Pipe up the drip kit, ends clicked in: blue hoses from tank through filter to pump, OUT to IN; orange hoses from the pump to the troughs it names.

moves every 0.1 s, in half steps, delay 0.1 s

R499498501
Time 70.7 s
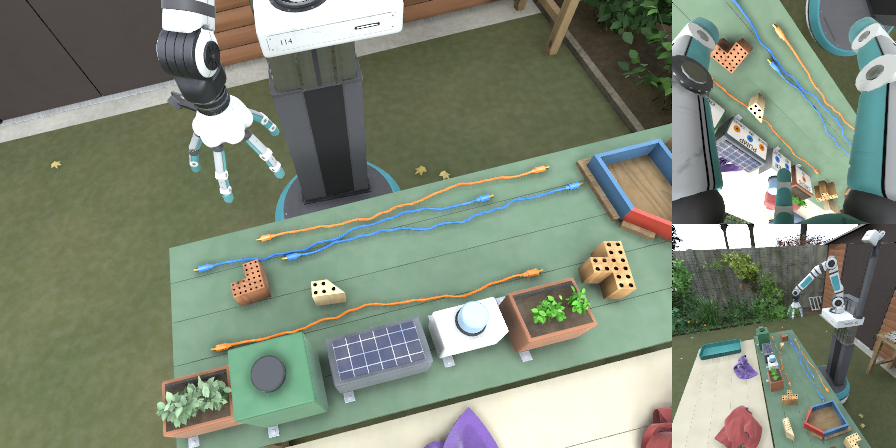C561 R438665379500600500599500515158t500410647i585472647m553573647r447573647l415472647e460537454

Rt500508503i496502502m498497502r503497502l504502502
R500500503t500537510i482508507m488484507r512485507l518508507
Rt500569507i461516510m475466510r526467510l539517510
Rt500592490i450520508m467456508r533458508l549522507
Rt500580476i454518503m470460502r531460502l545520503
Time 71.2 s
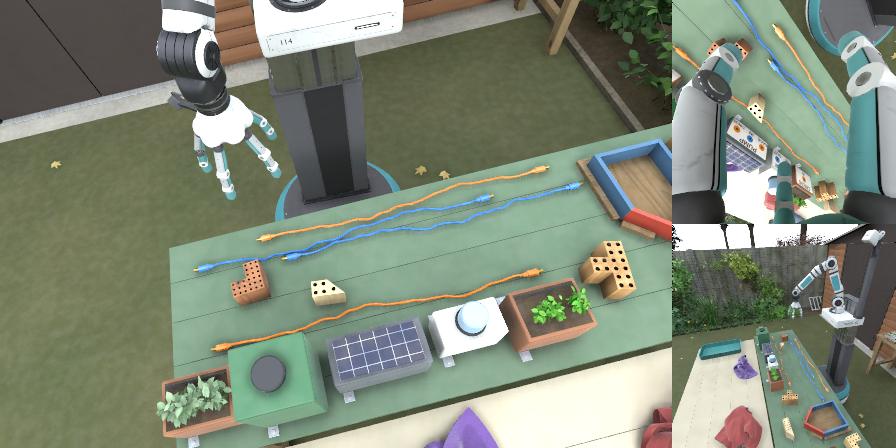C561 R438665379500600500599500515100t500458657i563482655m538553655r462554655l437482655e460537454

Rt500548478m481475499r520475499
Ri489504499m494492499r506493499l507503500
Rt500505496i496501498m499498499r502498499l503500499
Rt500497502i495500492m498496492r503495492l511501491
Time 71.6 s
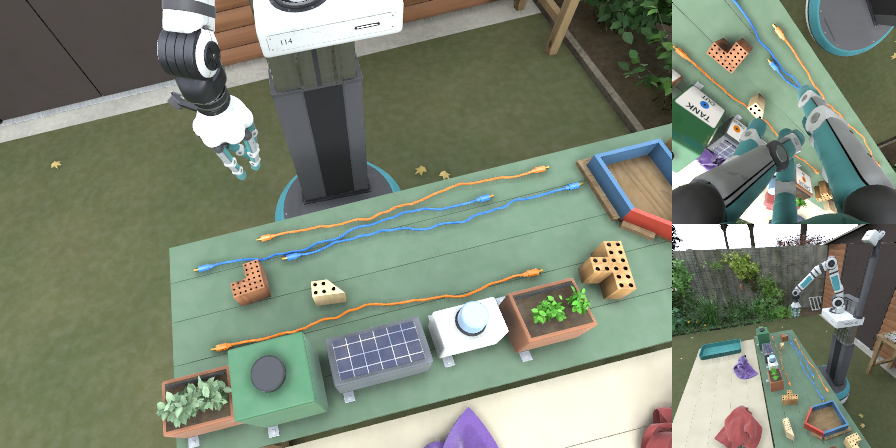C561 R438666379500600500599500515036t500521634i528495656m516524656r485525656l470497657e460537454

Rt500488508i494499473m497494475r503493474l508498474
Rt500484510i498497459m500499458r500495458l502495456
Rt500482510i505495464m503504462r497501462l492493462
Rt500486508i508496477m503506475r497505477l490494476
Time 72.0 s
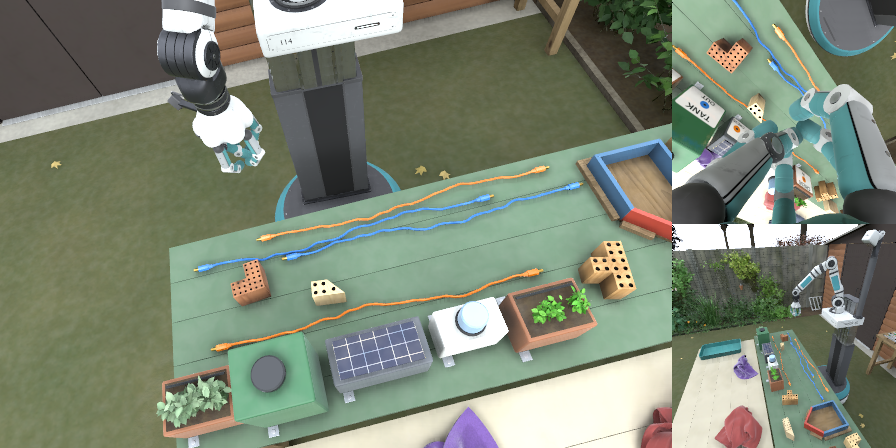C561 R438665379500600500599500515021t500515638i517496632m513515634r487516635l484497633e460537454

Rt500492504m502504493r497506490l494497491
Ri503499496m502503497r497504496
Rt500499500i499500499r500501498l499500498
Rt500518482i492502503r505493503
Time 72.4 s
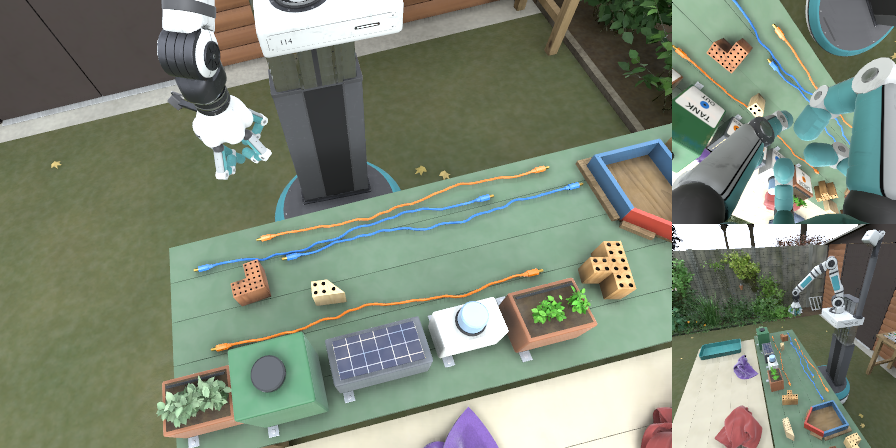C561 R438665379500600500599500515019t500501646i525492609m515521611r485521609l475492609e460537454

Rt500521479i496501504m500500499r502497505
Rt500518479i498501505r501498505
Rt500511480i502499507r499502507
Rt500507481i502499507r499502507
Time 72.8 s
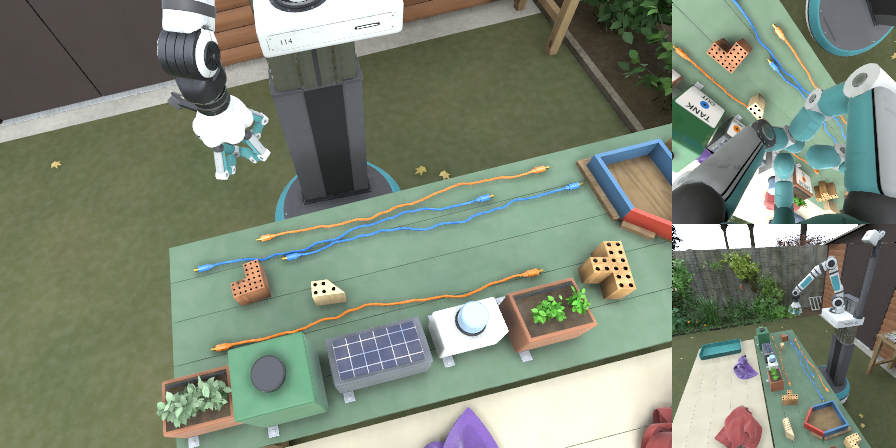C561 R438665379500600500599500515030t500520627i521493613m516522609r487518613l475492608e460537454

Rt500507480i503499507
Rt500504483i503499506r499502506
Ri503499506r498502506
Ri503499506r498503506
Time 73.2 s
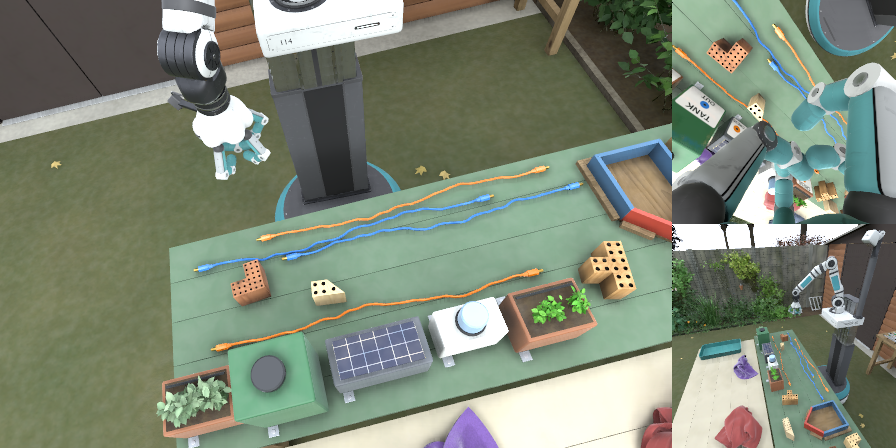C561 R438665379500600500599500515037t500528603i524492622m516522608r485520621l475492608e460537454

Ri503499506r498503506
Ri503499506r498503506
Ri504499506r498503506
Ri504499506r498503506
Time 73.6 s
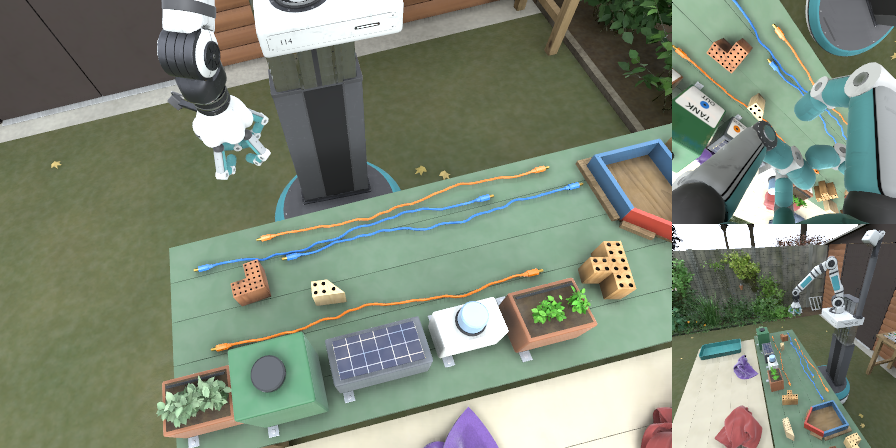C561 R438666379500600500599500515039t500528600i527491629m516522608r483523628l475492608e460537454

Ri504499505r498503505
Ri505499505r497504505
R498496504i505498505r497504505
Ri505498505r497504505
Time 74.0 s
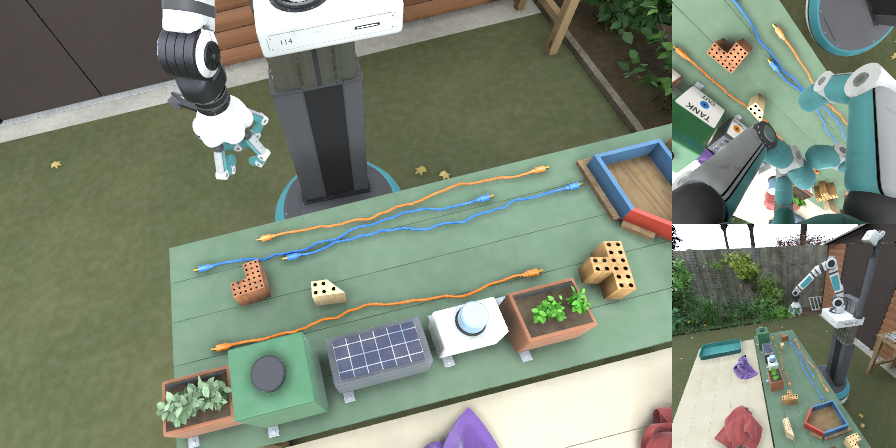C561 R438665379500600500599500515043t500528600i532490636m516522608r480527635l475492608e460537454

Ri505498505r497504505
Ri505498504r497504504
Ri506498504r497505504
Ri491503503r496506504l508502503
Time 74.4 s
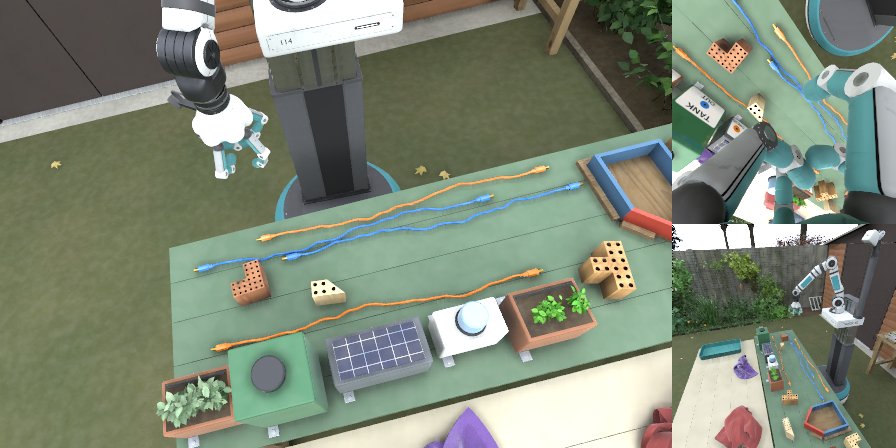C561 R438665380500600500599500515047t500528600i539487642m516522608r477532641l475492608e460537454

Ri491503503r492512503
Ri491503503r492512503l508502503
Ri491503502r492510502l508503502
Ri492503501l508503502
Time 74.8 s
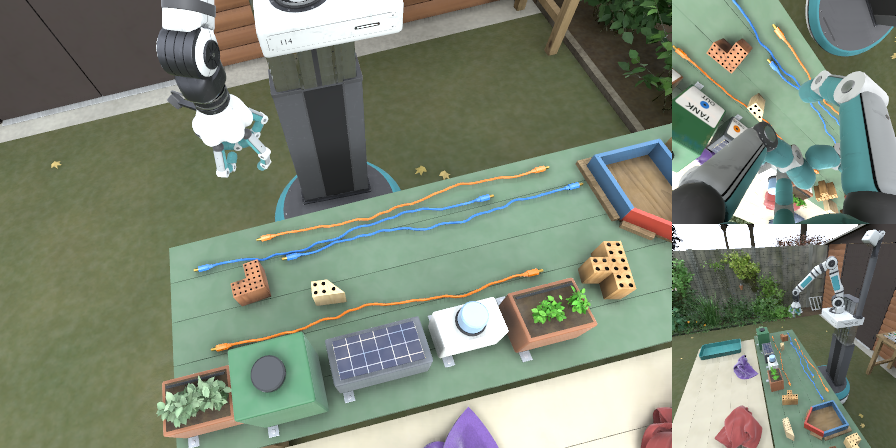C561 R438665380500600500599500515056t500528600i532489646m516522608r469544645l482494611e460537454

Rl508503501
Rl508503501
Rl509503501
Rl509503500
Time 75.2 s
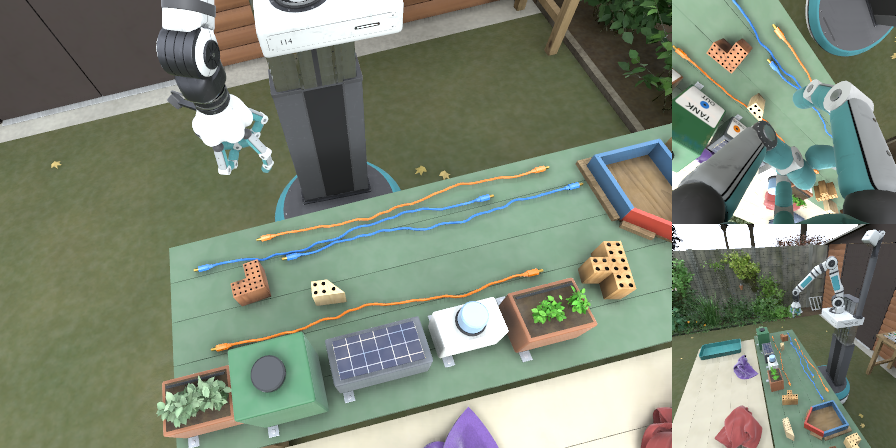C561 R438665380500600500599500515060t500528600i525492647m516522608r465547646l490497614e460537454

Rl509503500
Rl509503500
Rl509503499
Rt500500501l509503499
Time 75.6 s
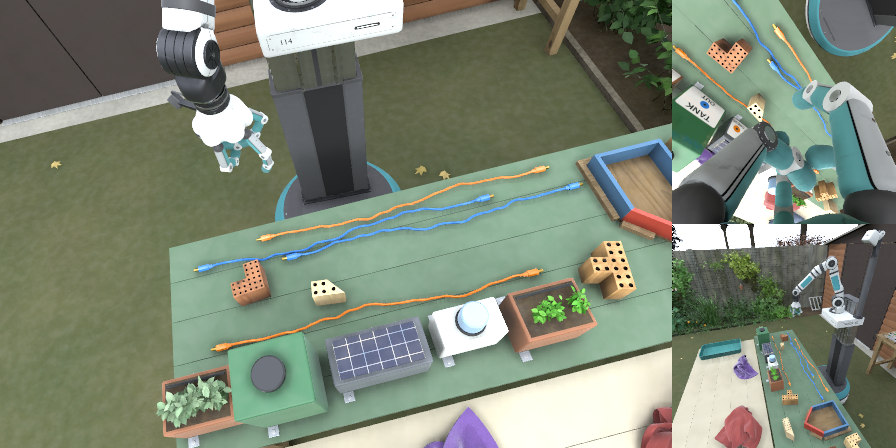C561 R438665380500600500599500515060t500528599i525492647m516522608r465547646l498500618e460537454

R503500497499504499500l509503499
R516500479497516497500l509503497
R530498461496526496500l510503494
R537498454497530494500l510503491
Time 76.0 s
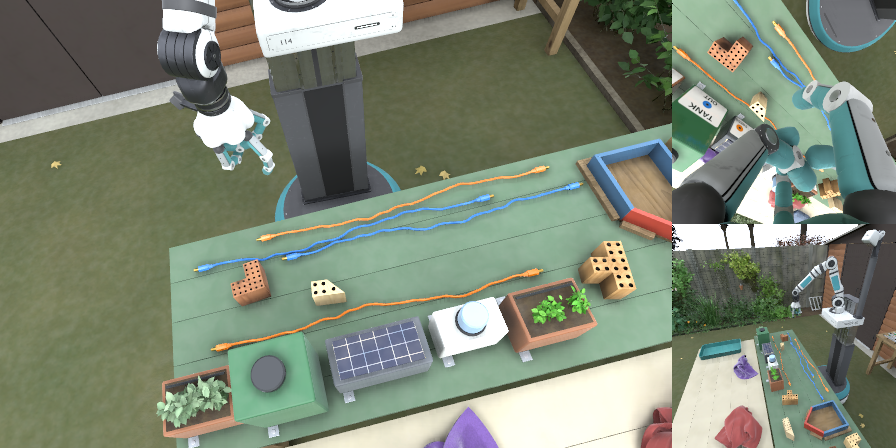C561 R441665376501600499600499507060t500529599i525492647m516522608r465547646l507502619e461538452

R538498453497532494500l510503490
R537498454495534494500l509503489
R537498454493534496500
R537498454493532496500
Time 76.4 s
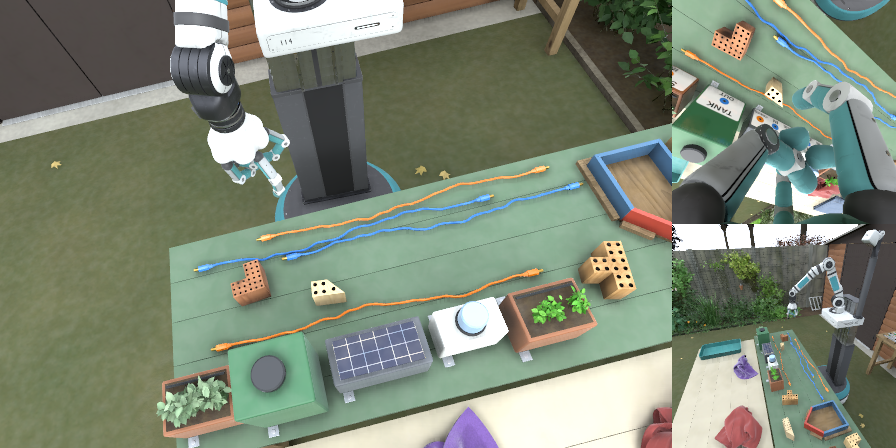C561 R448665367504600496599495485061t500529597i525492647m516522608r465547646l513504616e462539448

R537498454493532496500
R538498456494532497500
R537498457494532497500
R537498454492532497500
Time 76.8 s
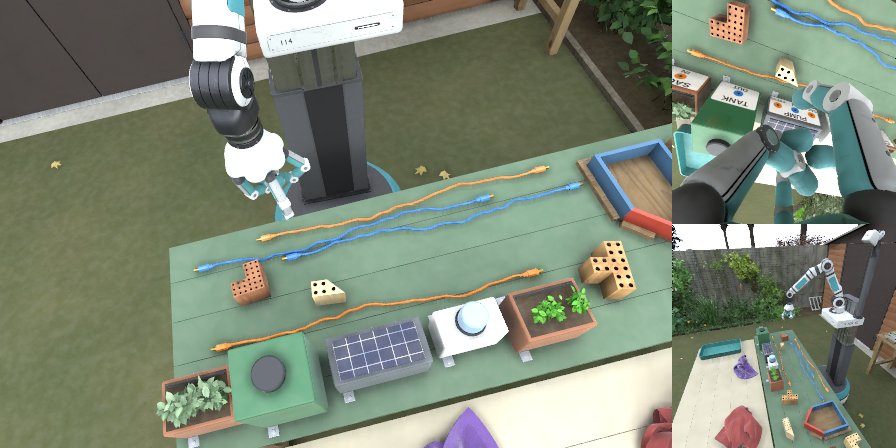C561 R458665355505599490591492459061t500530596i525492647m516522608r465547646l514504615e464542441

R537498454492532497500
R537498457493532498500
R534498460493528498500
R519498477496516498500
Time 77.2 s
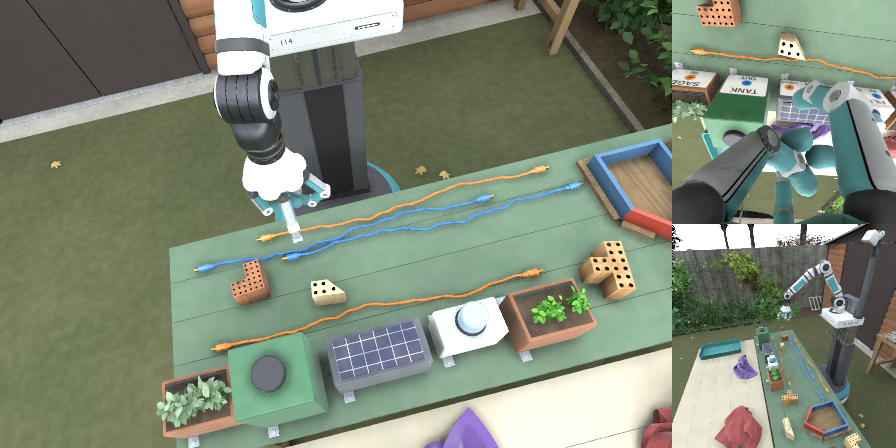C561 R466665344503599484578488439061t500530596i525492647m516522608r465547646l514504615e467544437

hold
R497496503
hold
hold
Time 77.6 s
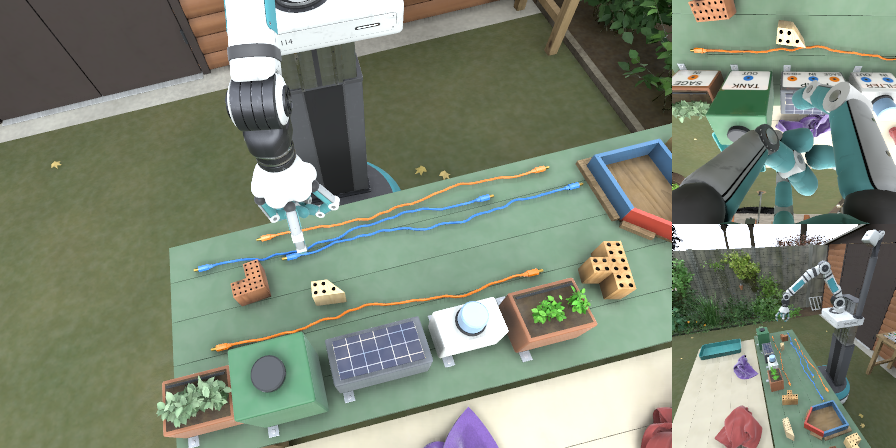C561 R468665342502598483575487435061t500530596i525492647m516522608r465547646l515504614e467544436

hold
R499502501
R497508503e500510500
R497516503e501520501
R500524503e501528501
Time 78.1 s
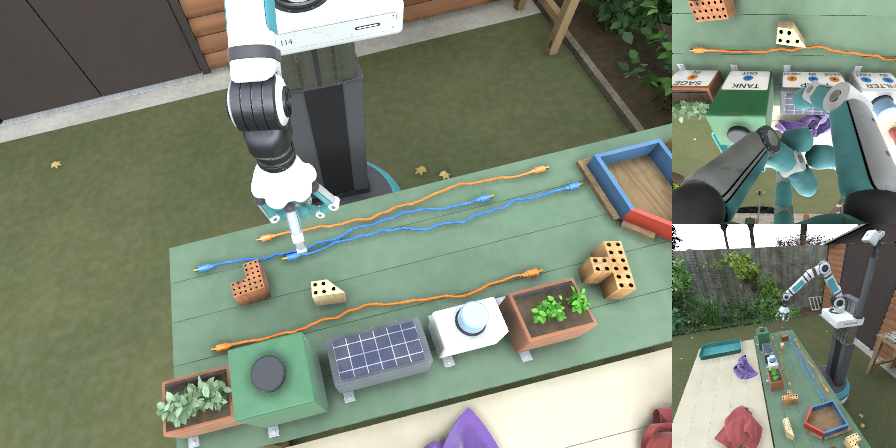C561 R468667342502598483575487435061t500530596i525492647m516522608r465547646l515504614e467546436

R499532501e500534500
R499540501e501540499
R499548501e502544496
R497548503e502544496
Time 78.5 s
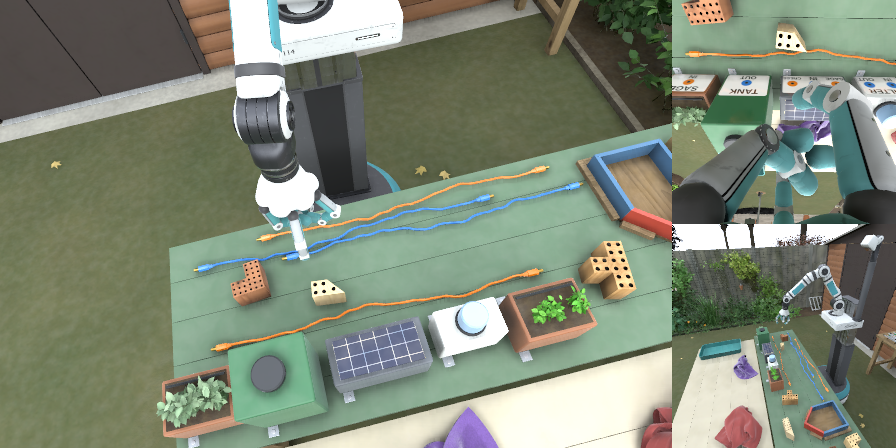C561 R468675342502598483575487435061t500530596i525492647m516522608r465547646l515504614e467555435

R497544503e500542497
R500538503e500540500
R500536503e501540501
R499538501e500542500
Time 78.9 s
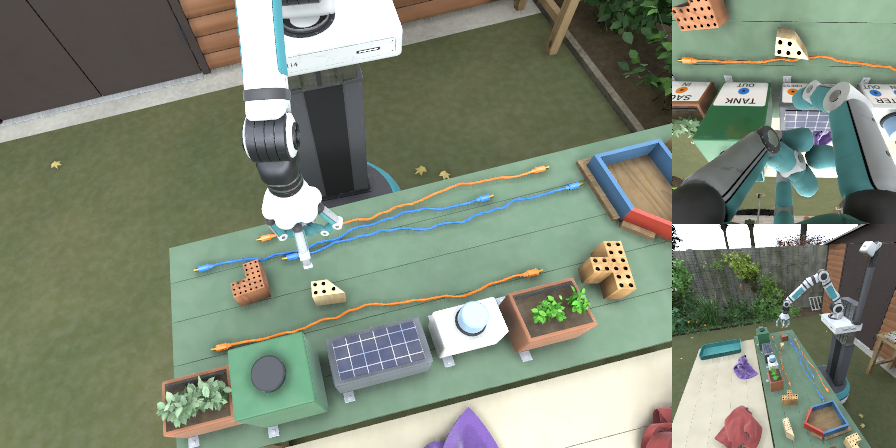C561 R468684342503598483575487435061t500530596i525492647m516522608r465547646l515504614e467562435

R497540503e501542499
R497542503e501542499
R499538501e500542500
R499540501e500542500
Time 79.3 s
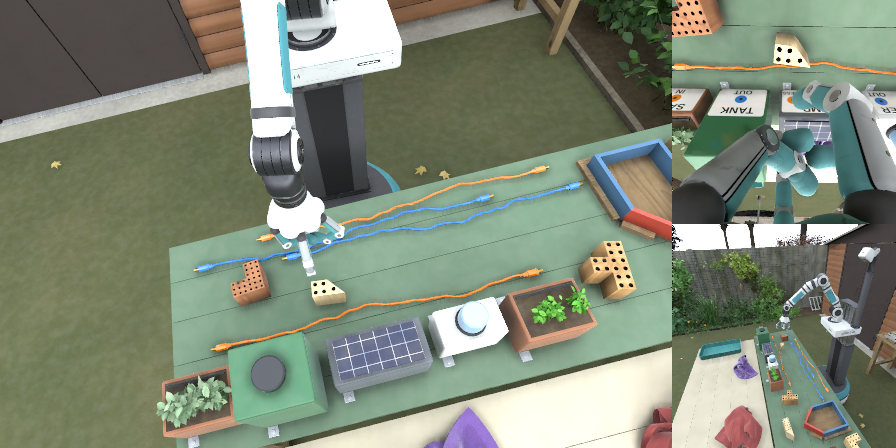C561 R468694342502598483575487435061t500530597i525492647m516522608r465547646l515504614e467573435

R499542501e501542499
R499540501e500542500
R499538501e501542501
R500540503e501542501
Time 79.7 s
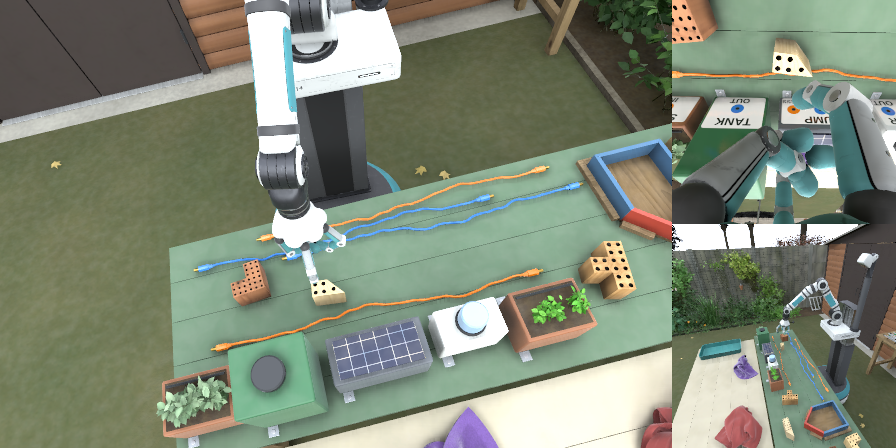C561 R468703342502598483575487435061t500530596i525492647m516522608r465547646l515504614e467581435

R498540504e500542500
R497540503e500542500
R499538501e500542500
R499540501e501542499
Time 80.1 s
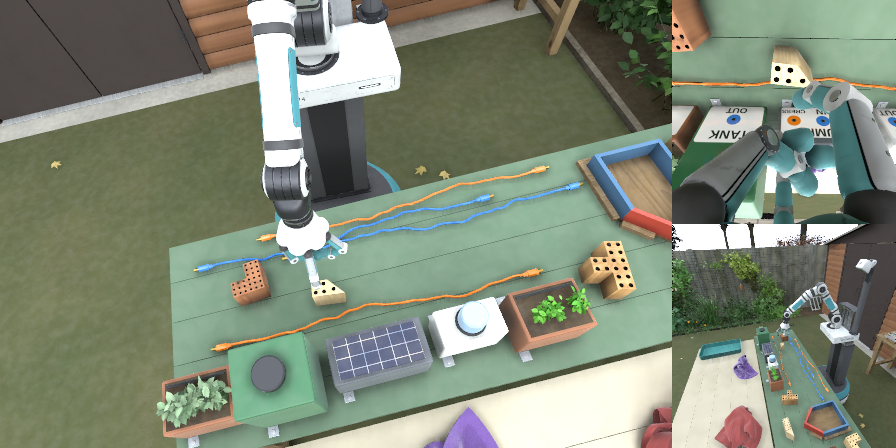C561 R468712342502598483575487435061t500530596i525492647m516522608r465547646l515504614e467590435

R499540501e501542499
R499540501e500542500
R499540501e500542500
R499538501e500542500
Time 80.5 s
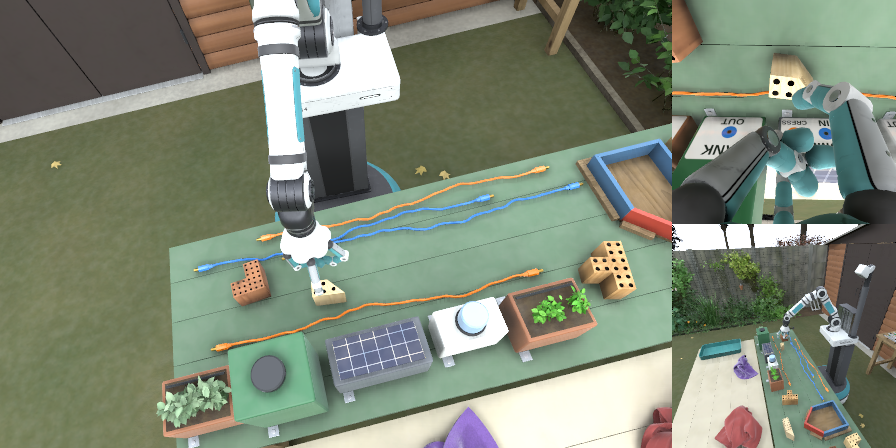C561 R468722342502598483575487435061t500530596i525492647m516522608r465547646l515504614e467601435

R499536501e501540501
R499530501e501538504
R499522501e501532504
R499512501e500520503
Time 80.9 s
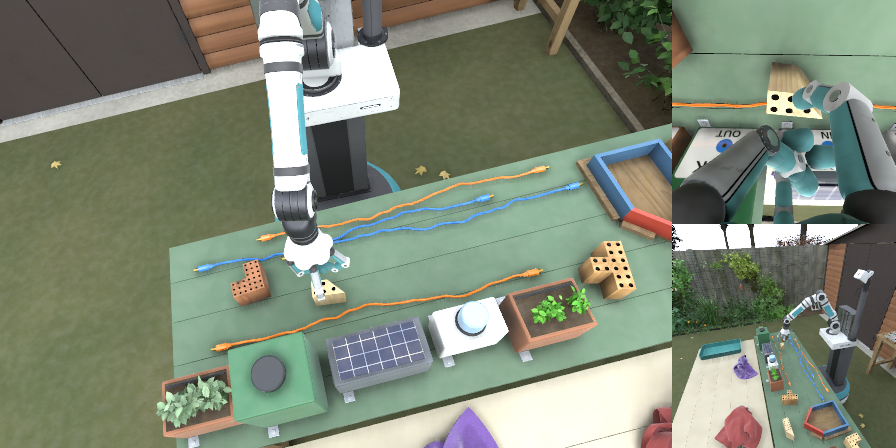C561 R468729342502598483575487435061t500530596i525492647m516522608r465547646l515504614e467608436

R499504501
hold
hold
hold
hold
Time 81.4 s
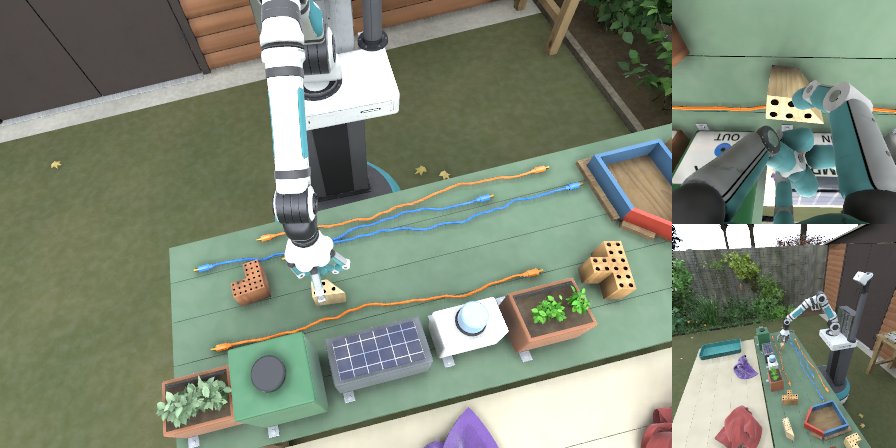C561 R468731342502598483575487435061t500530596i525492647m516522608r465547646l515504614e467610436

R499522501499502501500
R499544501
R500546500
R499538501
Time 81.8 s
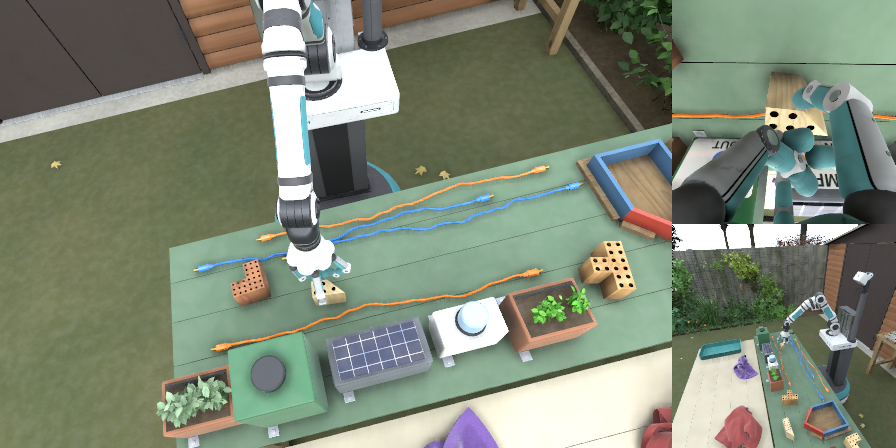C561 R468737342502598482575487435061t500530596i525492647m516522608r465547646l515504614e468612434

R500530503
R499522501
hold
hold
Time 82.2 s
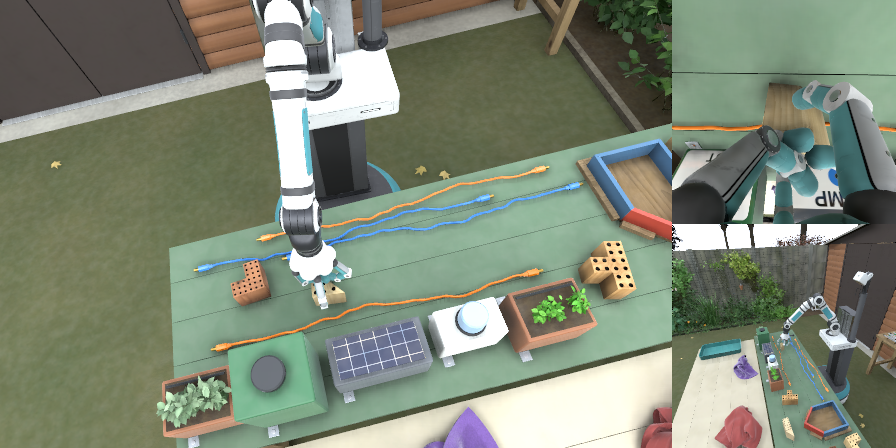C561 R468743342502598482575487435061t500530596i525492647m516522608r465547646l515504614e468615430

R500498503
hold
Ri490503500r507491500
Ri491503500r510487500
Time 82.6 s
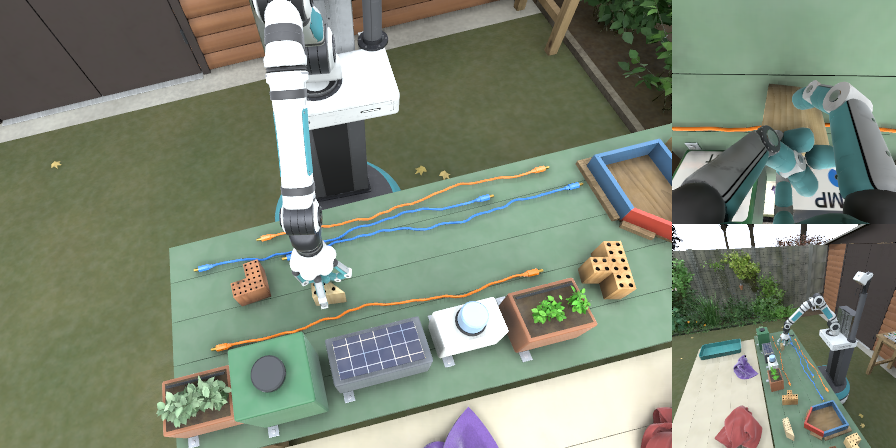C561 R468743342502598482575487435060t500530596i524492647m516522608r466546646l515504614e468614430

Ri491503500r510487500
Ri491503500
Ri491503499r503496500
Ri490503498r503495500
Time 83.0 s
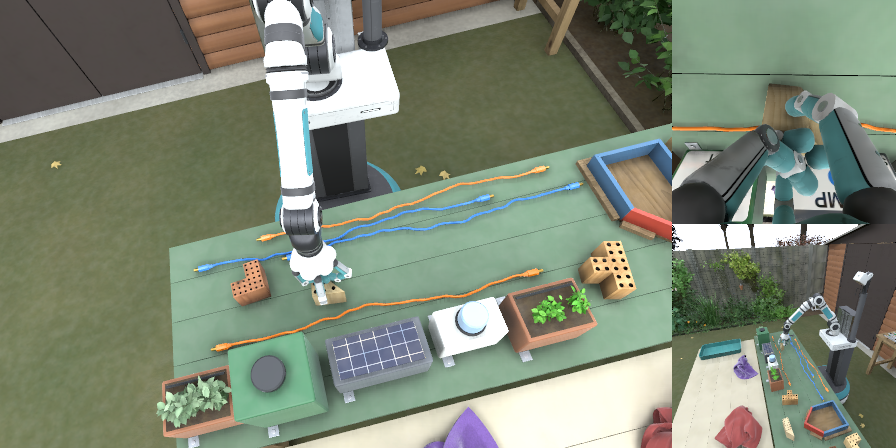C561 R468743342502598482575487435050t500530596i513496648m516522608r475535646l515504614e468614430

Ri492503497r504495500
Ri488504495r506493500
Ri486506492r507492499
Ri485508491r508491498
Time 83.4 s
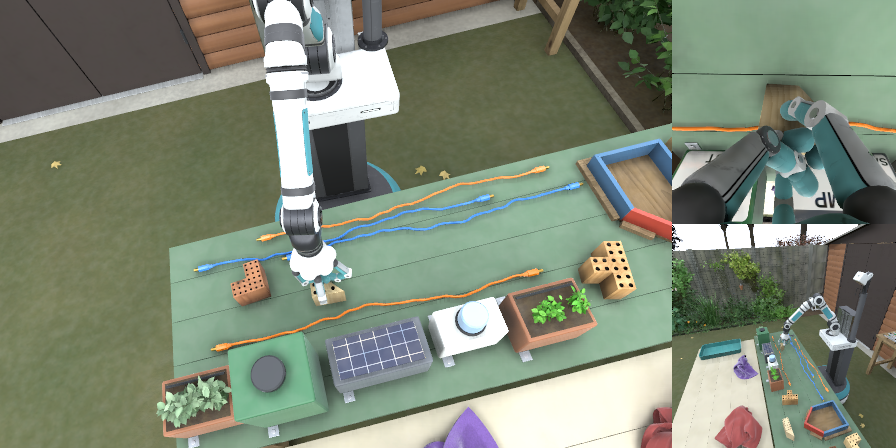C561 R468743342502598482575487435051t500530596i507495647m516522608r474534648l515504614e468614430

Ri484510489r510490496
Ri486513488r510490495
Ri489514489r510491495
R499496501
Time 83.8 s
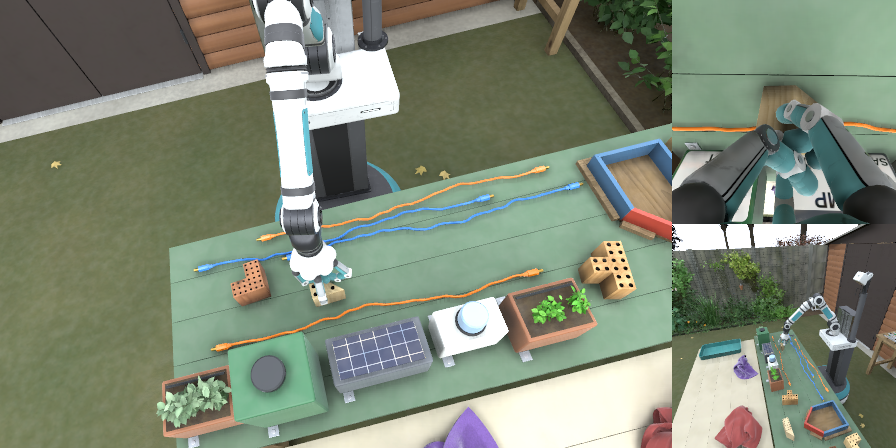C561 R468744342502598482575487435052t500530596i504497645m516522608r474537648l515504613e468615430

R497486503
R498474504
R497462506
R498450507
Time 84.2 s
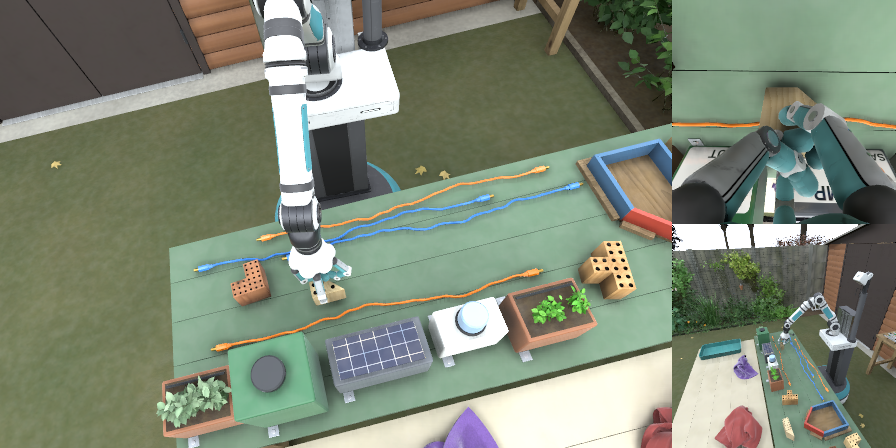C561 R468740342502598482575487435053t500530596i505498645m516522608r474539647l515504614e468613431

R497436508
R497428508
R497428508
R497438508
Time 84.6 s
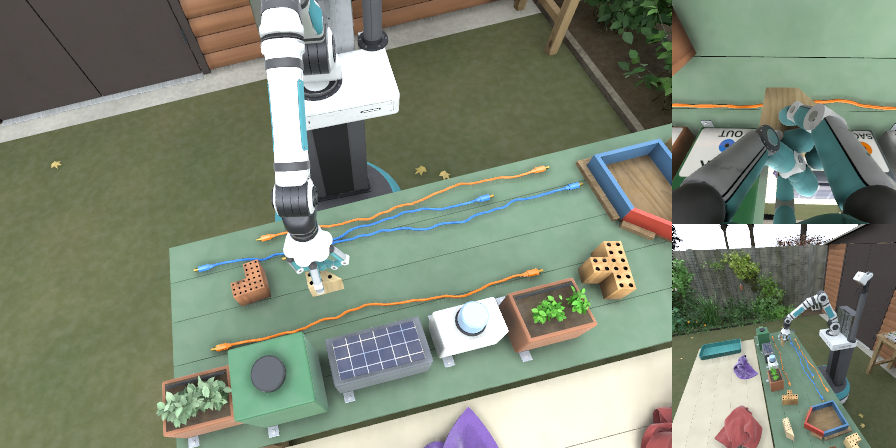C561 R468724344502598482575487435053t500530596i505499645m516522608r474539647l515504613e468608441

R497462506
hold
R500498500
hold
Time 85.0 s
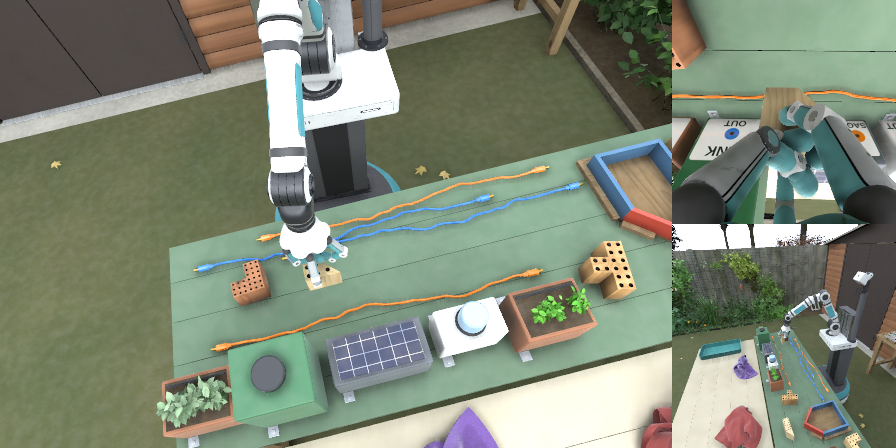C561 R467720344502598482575487435053t500530596i505499645m516522608r474539647l515504614e468607444

R503496503
R525488509500496500500
R553482516500492500500
R580486521500488500500
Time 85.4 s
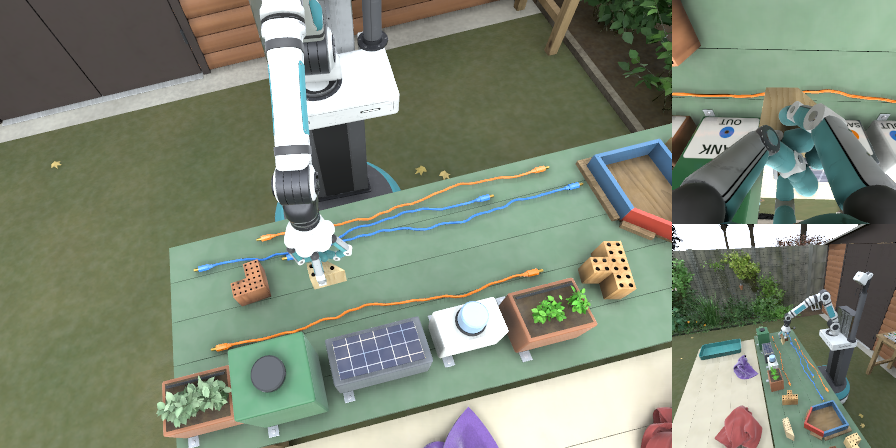C561 R474718346502598482577487437053t500530596i505499645m516522608r474539647l515504614e469606446

R595496526500486500500
R601500526500486500500
R601500526500486500500
R601500526501486499500
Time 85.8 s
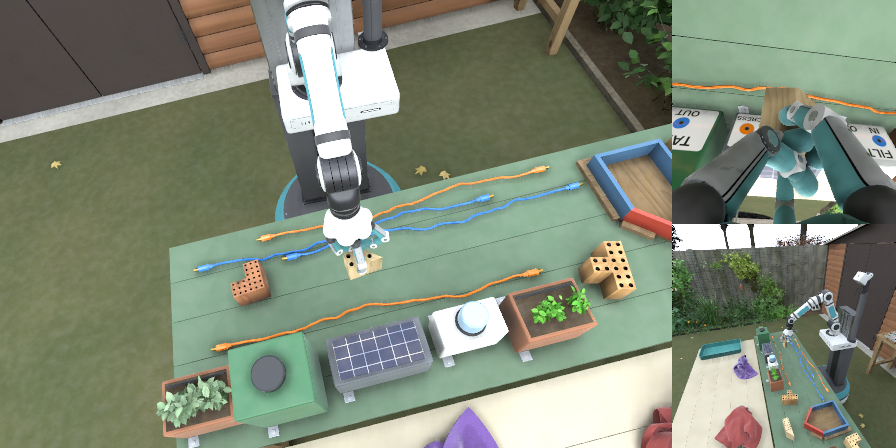C561 R493718350503598483582488444053t500530596i505499645m516522608r474539647l515504614e474605448

R601498526500484497500
R601498526499484499500
R600498527500486500500
R598500526501486499500
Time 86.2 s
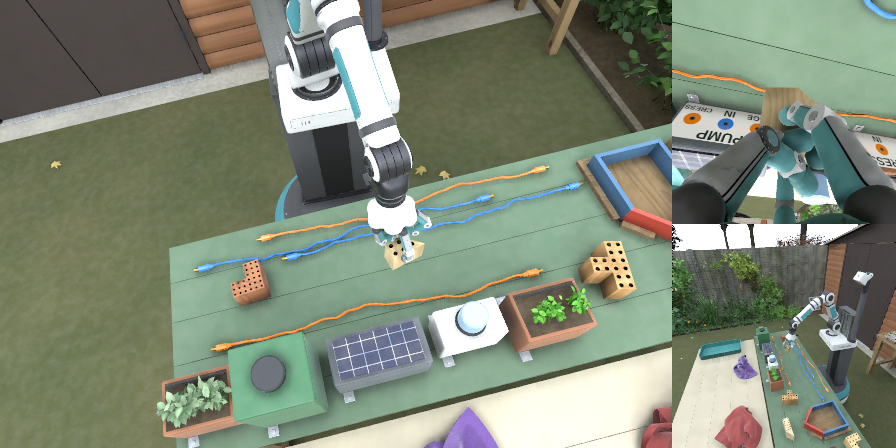C561 R519718356505598483589488455053t500530596i505499645m516522608r474539647l515504614e481606448

R600498524500486497500
R601498526500486497500
R601498526499486499500
R600500524499486499500
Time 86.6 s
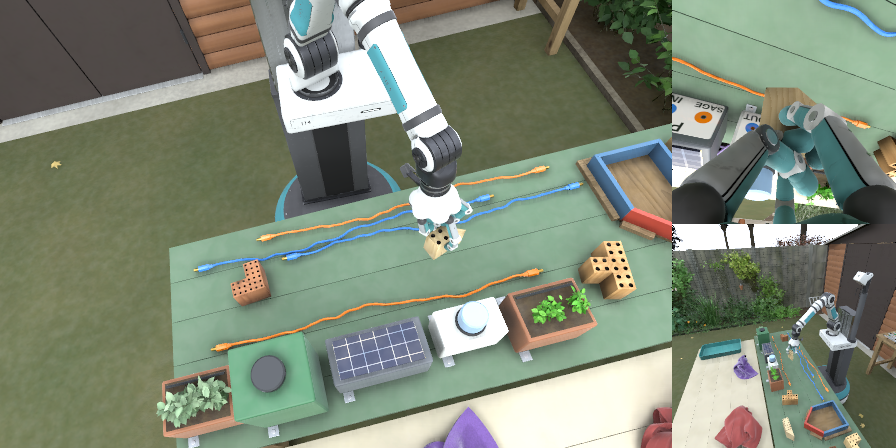C561 R539718360507598484592488464053t500530596i505499645m516522608r474539647l515504613e487607447

R598500526501484499500
R598498526501484499500
R600498524499486499500
R600498527499486499500
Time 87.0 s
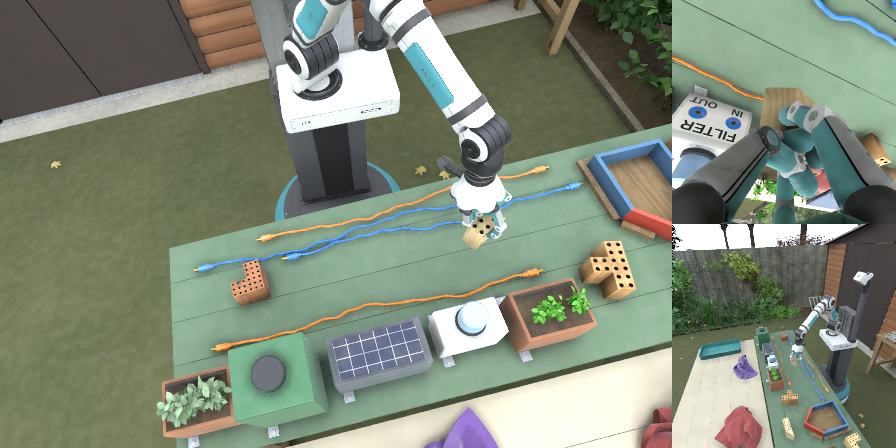C561 R565719366508599485596488476053t500530596i506499645m516522608r474539647l515504614e499612445

R600498527500486497500
R600498524501486499500
R600498524500484500500
R601498526499484499500
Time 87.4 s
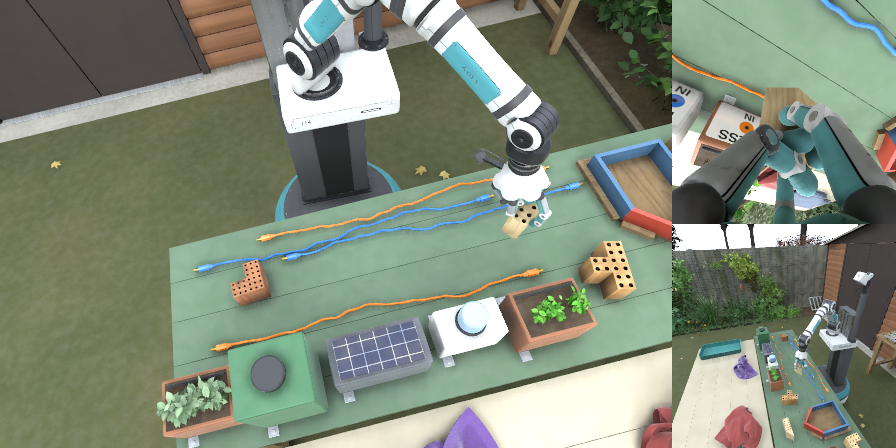C561 R585719371509599486598489485053t500530596i506499645m516522608r474539647l516504613e507617443

R600500527500486497500
R595510526500486497500
R587526523499486499500
R558554515499488499500
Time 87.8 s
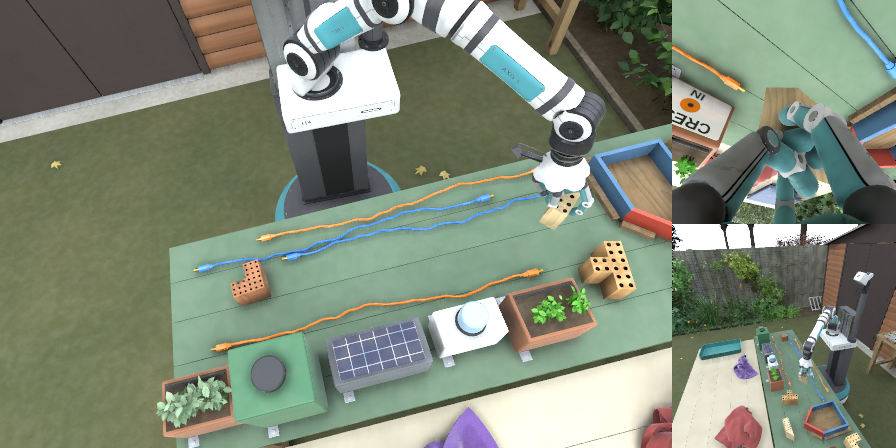C561 R607721376511599487599488496053t500530596i506499645m516522608r474539647l515504614e519626442

R527576508501492499500
R506574503
R500562503
R497546503499500499500
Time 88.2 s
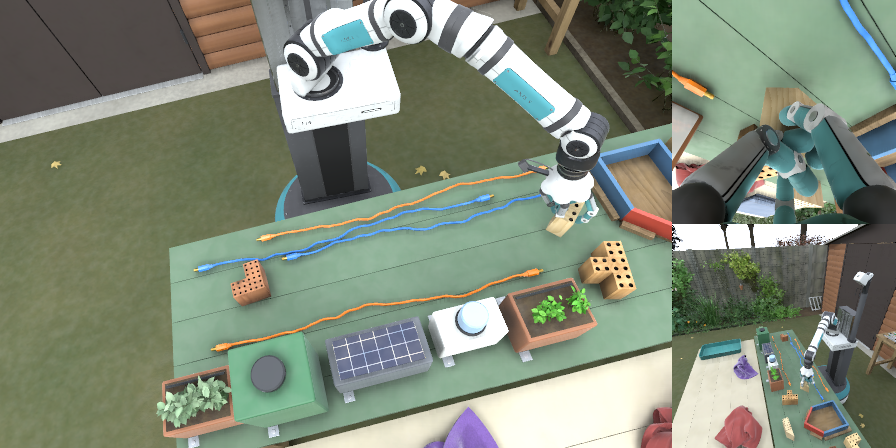C561 R613737377512599489599488501053t500530596i506499645m516522608r474539647l516504613e527636439

R497532503
R496520501
R497512500
R497504500
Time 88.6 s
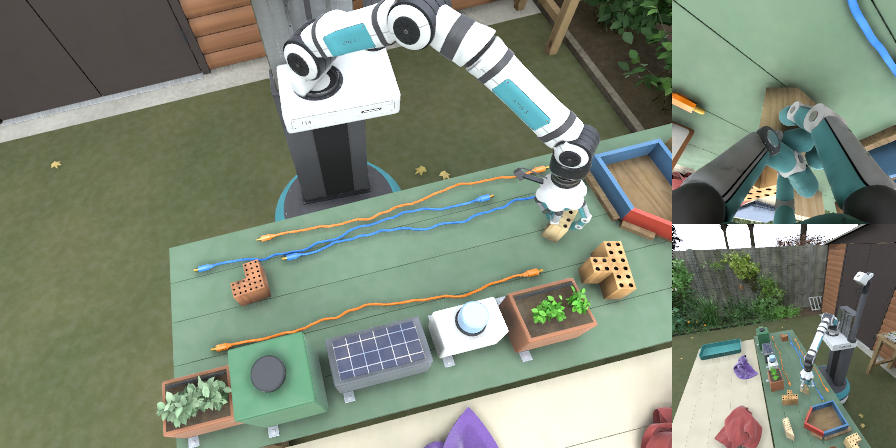C561 R613744377512599488599488501053t500530596i505499645m516522608r474539647l515504614e529639438

hold
hold
Ri509497501r489515500
Rr488516500
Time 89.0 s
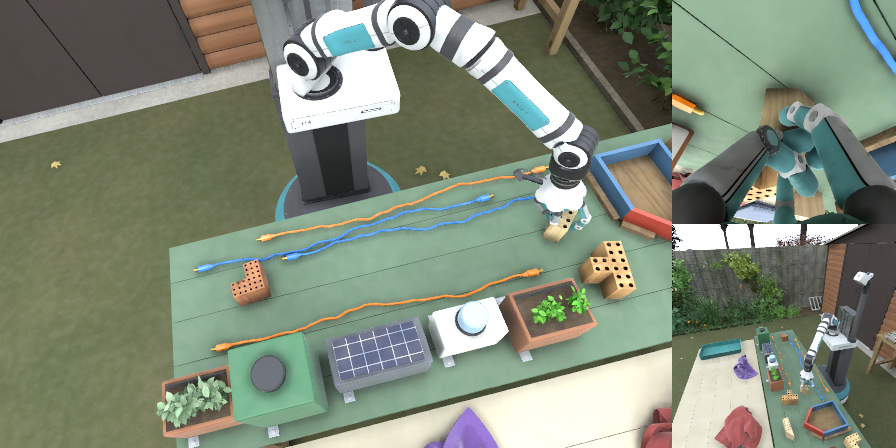C561 R613744377512598488599488501054t500530596i505499644m516522608r473540647l516504613e529639438

Ri509497501r487517500
Ri509496500r494508499
R497496503i509497500r500498499
Ri511496501r503494499
